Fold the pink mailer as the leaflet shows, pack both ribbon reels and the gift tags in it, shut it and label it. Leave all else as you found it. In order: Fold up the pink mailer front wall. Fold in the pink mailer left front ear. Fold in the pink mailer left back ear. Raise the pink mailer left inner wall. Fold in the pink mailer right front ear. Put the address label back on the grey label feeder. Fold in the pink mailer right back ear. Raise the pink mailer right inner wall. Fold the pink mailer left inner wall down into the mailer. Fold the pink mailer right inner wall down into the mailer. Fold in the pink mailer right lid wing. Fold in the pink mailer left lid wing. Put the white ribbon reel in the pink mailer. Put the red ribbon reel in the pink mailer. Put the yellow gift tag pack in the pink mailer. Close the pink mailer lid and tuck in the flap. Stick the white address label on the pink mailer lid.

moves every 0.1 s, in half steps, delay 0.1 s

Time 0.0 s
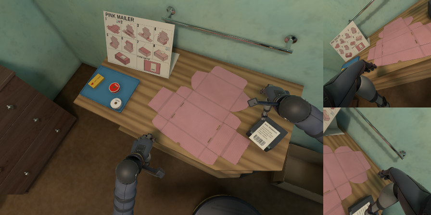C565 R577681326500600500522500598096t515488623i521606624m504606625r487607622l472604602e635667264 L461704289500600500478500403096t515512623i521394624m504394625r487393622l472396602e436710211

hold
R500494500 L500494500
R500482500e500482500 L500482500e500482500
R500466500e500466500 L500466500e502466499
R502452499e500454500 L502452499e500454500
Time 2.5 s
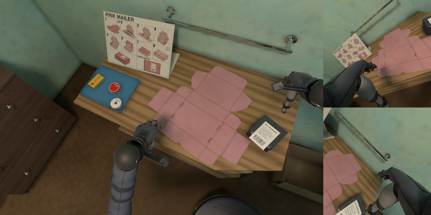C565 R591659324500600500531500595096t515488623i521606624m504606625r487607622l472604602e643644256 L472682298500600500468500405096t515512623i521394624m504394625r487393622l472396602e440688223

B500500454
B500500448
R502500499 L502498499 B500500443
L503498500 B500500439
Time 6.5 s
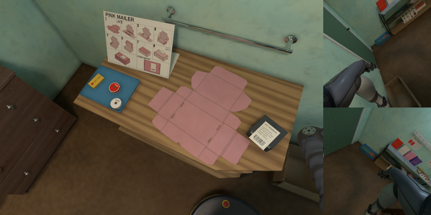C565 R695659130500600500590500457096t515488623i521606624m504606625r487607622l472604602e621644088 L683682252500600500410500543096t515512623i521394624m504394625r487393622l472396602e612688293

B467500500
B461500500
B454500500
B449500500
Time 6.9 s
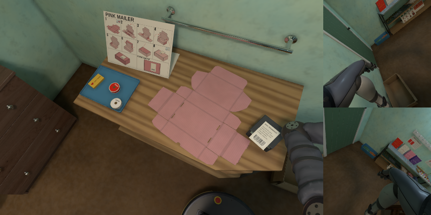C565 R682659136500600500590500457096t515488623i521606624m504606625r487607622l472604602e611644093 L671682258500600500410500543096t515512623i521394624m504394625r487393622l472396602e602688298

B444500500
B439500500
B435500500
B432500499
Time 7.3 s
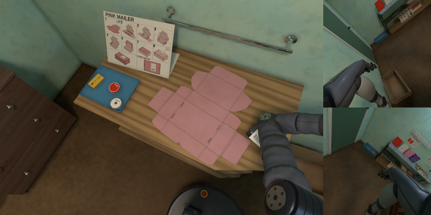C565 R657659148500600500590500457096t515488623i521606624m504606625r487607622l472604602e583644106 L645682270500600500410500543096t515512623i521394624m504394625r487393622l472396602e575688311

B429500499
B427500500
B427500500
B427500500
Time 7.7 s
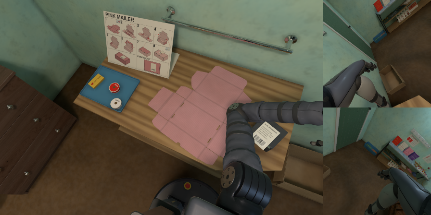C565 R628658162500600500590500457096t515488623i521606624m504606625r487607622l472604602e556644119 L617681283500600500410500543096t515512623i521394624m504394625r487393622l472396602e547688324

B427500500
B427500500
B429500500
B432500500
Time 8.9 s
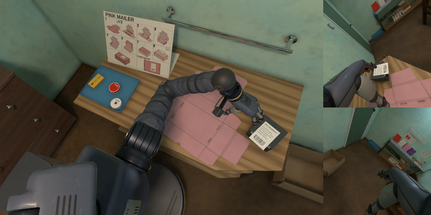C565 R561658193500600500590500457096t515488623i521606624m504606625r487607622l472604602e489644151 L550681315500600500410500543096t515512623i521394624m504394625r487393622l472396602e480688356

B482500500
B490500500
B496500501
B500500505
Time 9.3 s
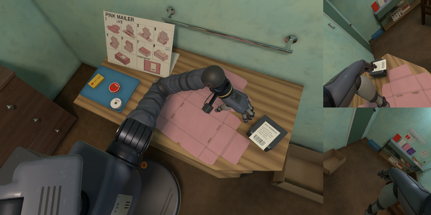C565 R557658196500600500590500457096t515488623i521606624m504606625r487607622l472604602e484644153 L546681318500600500410500543096t515512623i521394624m504394625r487393622l472396602e476688358

B500500512
R500500500 B500500521
B500500529
R498498504 B500500537
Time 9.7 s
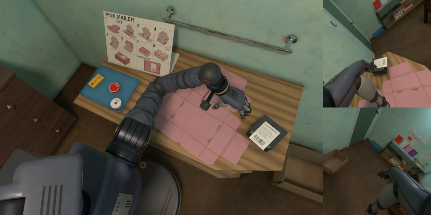C565 R560658203500600500593500462096t515488623i521606624m504606625r487607622l472604602e489644157 L542681324500600500408500538096t515512623i521394624m504394625r487393622l472396602e470688361

L500500503 B500500544
R501500502 B500500550
B500500556
B500500562
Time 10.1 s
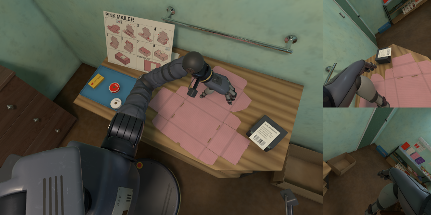C565 R565659224500600500597500476096t515488623i521606624m504606625r487607622l472604602e501644168 L529681342500600500403500524096t515512623i521394624m504394625r487393622l472396602e452688367

B500500568
R500500503 B500500572
L498500501 B500500576
B500500579
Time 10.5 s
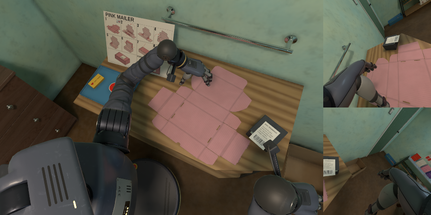C565 R566659256500600500600500497096t515488623i521606624m504606625r487607622l472604602e516644188 L507681363500600500400500504096t515512623i521394624m504394625r487393622l472396602e426688372

B500500582
B500500584
B500500585
B500500585
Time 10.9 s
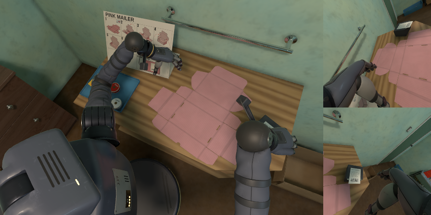C565 R559659292500600500598500521096t515488623i521606624m504606625r487607622l472604602e527644214 L475681381500600500402500479096t515512623i521394624m504394625r487393622l472396602e395688370

B500500585
B500500584
B500500582
B500500579
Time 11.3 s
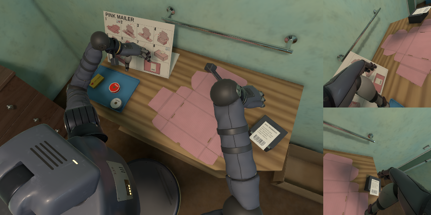C565 R545659322500600500591500542096t515488623i521606624m504606625r487607622l472604602e531644235 L444682391500600500409500458096t515512623i521394624m504394625r487393622l472396602e372688363

B500500575
B500500571
B500500567
B500500562
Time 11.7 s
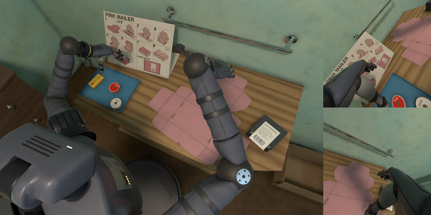C565 R523659350500600500578500563096t515488623i521606624m504606625r487607622l472604602e530644266 L408681393500600500422500437096t515512623i521394624m504394625r487393622l472396602e342688347

B500500555
B500500548
R503500498 L503498498 B500500542
B500500535
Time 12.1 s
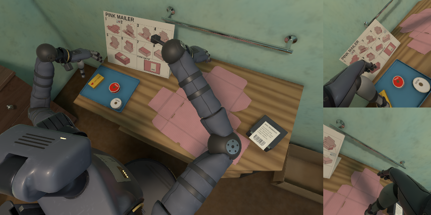C565 R506659365500600500568500574096t515488623i521606624m504606625r487607622l472604602e526644282 L387681390500600500432500426096t515512623i521394624m504394625r487393622l472396602e328688334

B500500527
B500500519
R503500498 L503500500 B500500512
hold
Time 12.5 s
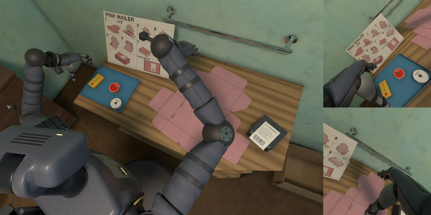C565 R499659370500600500563500578096t515488623i521606624m504606625r487607622l472604602e524644288 L378681387500600500437500423096t515512623i521394624m504394625r487393622l472396602e323688329

hold
hold
hold
hold
hold
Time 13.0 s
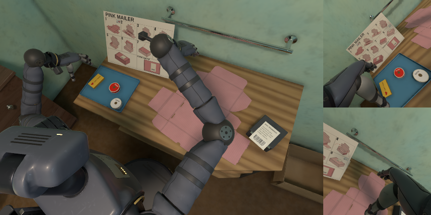C565 R499659370500600500563500578096t515488623i521606624m504606625r487607622l472604602e523644289 L378681387500600500437500422096t515512623i521394624m504394625r487393622l472396602e322688329

Li499500500m500510500r500504501
Li497500500m500534493r500524499l501512505
Li495500500m501554471r501557481l505543504
Li495500500m502547457r502558455l507562480
Lm502524463r503535451l505548456
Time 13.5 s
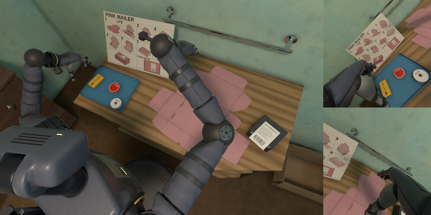C565 R499659370500600500563500578096t515488623i521606624m504606625r487607622l472604602e523644289 L378681387500600500437500422084t515512623i518395624m504432615r487425619l474415609e322688329

Lr501510470l502519459
Lm500502493r501501490l500501478
Lm500501495l500499493
Lr500499496l501499496
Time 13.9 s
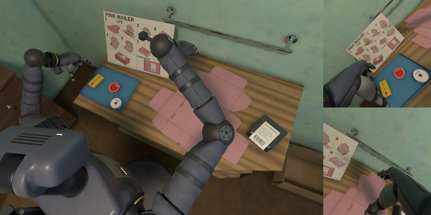C565 R499659370500600500563500578096t515488623i521606624m504606625r487607622l472604602e523644289 L378681387500600500437500422072t515512623i515395624m506457577r490461570l478462562e322688329

Lm500500498
Lr500500498
Lr500500499
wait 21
R510522483500486500500e532506473 L542518487502500499500t500498500i500504501
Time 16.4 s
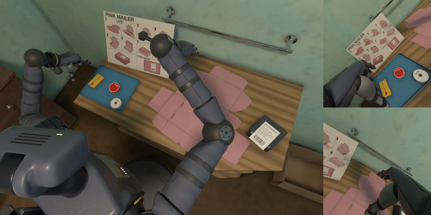C565 R499659370500600500563500578096t515488623i521606624m504606625r487607622l472604602e523644289 L378681387500600500437500422072t515512623i515395624m506457574r490460567l479461559e322688329

R520544469500470500500e556518451 L584534478t500490501i500516501e501504502
R529554461500464500500 L605540473502500499500t500487501i500517497e503492515
R527554462500464500500 L605540473503500498500t500487498i500513492e503482525
R522556462500464497500 L603542472t500488492i501512483
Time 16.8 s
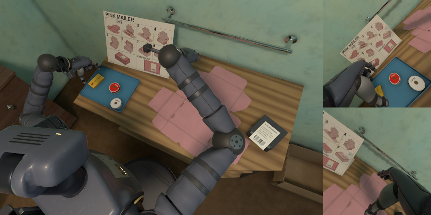C565 R503667364501600500546500589096t515488623i521606624m504606625r487607622l472604602e535651278 L395688383501600501437501422051t515501624i515412623m506457574r490460567l479461559e323686332

R519552465500464497500 L598542473502500496500t500486484i500505492
R519546467500468500500e527546452 L589536474504500495500t500490486i500503493
R521540471500472500500 L579530474t499498499i500502499r500500499
R518538473500472500500 L573530476503500498500t499503502i500500499e529476553
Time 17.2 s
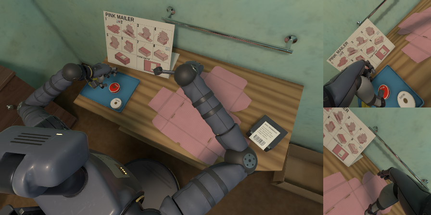C565 R507678357502600501522499598096t515488623i521606624m504606625r487607622l472604602e541660267 L415697378502600503437504422031t516485609i515421610m506457574r490460567l479461559e325677342

R518540470500472500500 L575532475t500499499i500501500e558536545
R520544469500472500500 L581532470502500496500t501492496i501506499m500500498r500499498l500500499e586578533
R523548467499468498500 L589534460t501487495i502511497m500500497r500500497l500500497e600588525
R524552464499466498500 L592536450503500498500t501488497i502511497m500500497r500500497
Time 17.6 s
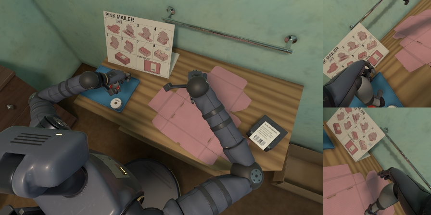C565 R511687351503600501501499600096t515488623i521606624m504606625r487607622l472604602e546666256 L431704372504600504437506422026t516482609i516425609m506457573r490460565l479461558e341689350

R522552462500464500500 L591534441t500505498i499494499m500500502r500500502l500500502
R522552462500464500500 L586532435503502498500r500500502l500500502
R525552463500464500500 L581532427503502498500r500500502
R525554463500464500500 L575530423503500498500t500503500r500500501l500500501
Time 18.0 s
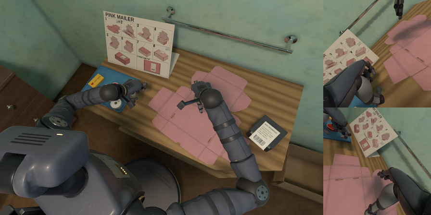C565 R516697344503600502478499597096t515488623i521606624m504606625r487607622l472604602e548670248 L448710361505600506437508423026t516481607i516424607m506457574r490460565l479461559e359701351

R524554464502464499500 L572526418503500498500
R522554462500464497500 L569526413503500498500
R524552461499464498500 L565524411502500496500
R522552462499464498500 L562524408
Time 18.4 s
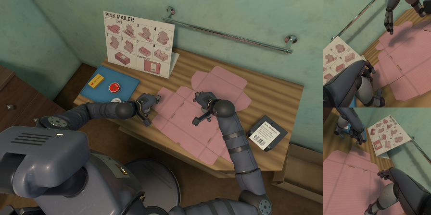C565 R522710335504600503450499587096t515488623i521606624m504606625r487607622l472604602e548675236 L466717341507599509437511423030t516484607i516422607m506457574r490460566l479461560e384714342

R524552464500464500500 L560524407502500499500e580524454
R522550465500466500500 L560522407503500498500e576518455
R516534477502478499500 L555520418
L546516429
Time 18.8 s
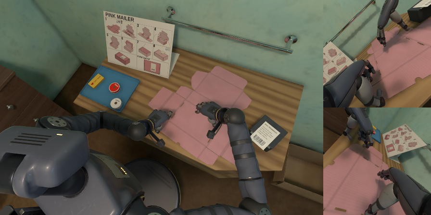C565 R526720327503600504430499571096t515488623i521606624m504606625r487607622l472604602e548678232 L479722322508599511437513423030t516484607i516422607m506457574r490460566l479461560e400718332

R502500499499498498500 L528510456
L510504483502502499500
hold
L498500501499500498500
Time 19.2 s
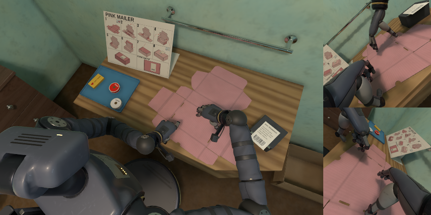C565 R527721327504600504429500570096t515488623i521606624m504606625r487607622l472604602e548678232 L484724314509599511437514424030t516484607i516422607m506457574r490460566l479461560e404719328

hold
R499502498
R498526501 L500512500497500502500
R500556503 L500528503496500505500
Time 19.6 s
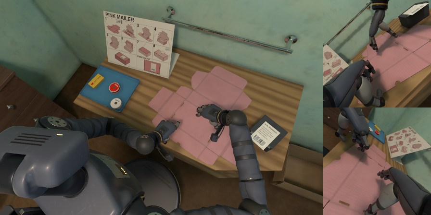C565 R527721327504600504429500570096t515488623i521606624m504606625r487607622l472604602e548679232 L484724314509599511437514423030t516484607i516422607m506457574r490460566l479461560e404719327

R500560503 L500534503495500506500
R500544503 L501532502495500503500
R500532500 L501526502495500503500
R500526500 L500522500e492500503
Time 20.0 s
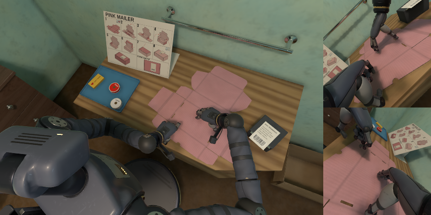C565 R527732327503600504429500570096t515488623i521606624m504606625r487607622l472604602e546683232 L484731314505600507437509423030t516484607i516422607m506457574r490460566l479461560e401720326

R499518498 L500514500497500502500
R499518498
L500502503
hold
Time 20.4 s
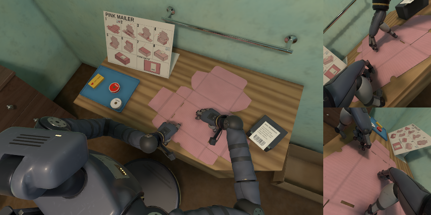C565 R527733328503600506429498570096t515487623i521606624m504606624r487607622l472604602e545684232 L484733314504600505437506423030t516484607i516422607m506457574r490460566l479461560e400720327

L501502502
R499522498m499501502 L502520503
R499528498 L503542505
R500530497494500499500t501502501m499502502 L509538513
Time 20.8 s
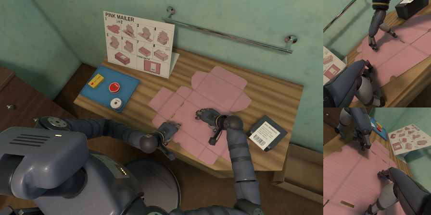C565 R527733328503600506429497570096t515487623i521606624m504605625r487607622l472604602e545684232 L483734314504600505437507423030t516484607i516422607m506457574r490460566l479461560e400720327

L515518521502500499500
R502532499 L515508521510498493500
Rt502503501m500503501 L508500514520498483500
L502494506528500478500e478500510
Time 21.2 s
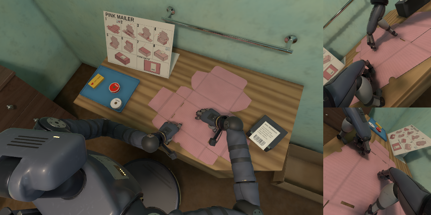C565 R527733328502600508429496570096t514486622i521606624m504605625r487607622l472604602e545684231 L485737316508599509437512423030t515484607i516422607m506457574r490460566l479461560e397720327

Rm499504501 L502492506532500475500
Rt502504502 L502488506531500474500
L501486504531500474500
Rm499505501 L502484503531500474500t500498499e489498508
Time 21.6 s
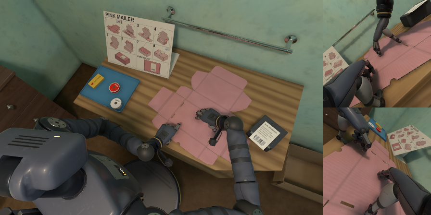C565 R527733328502600508429496570096t515487623i521606624m504605625r487607622l472604602e545684231 L485734317525592530442539429032t516486608i516422607m506457574r490460566l479461560e393721328

L502482503529500475500
L506476508520500483500t501497499
Rt502504501 L511470512
Rm500505500 L514468517498500501500
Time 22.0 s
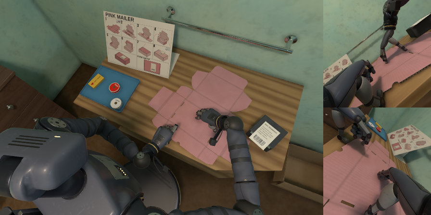C565 R527733328502600507429496570096t515487623i521606624m504606626r487607622l472604602e545684232 L486729317537581545448558437029t516484607i516422607m506457574r490460566l479461560e393720330

Rt502505502m499505500 L517466520493500505500t499501500
L522470528488500511500
L527478532481500515500e535488515
L531484537478500518500
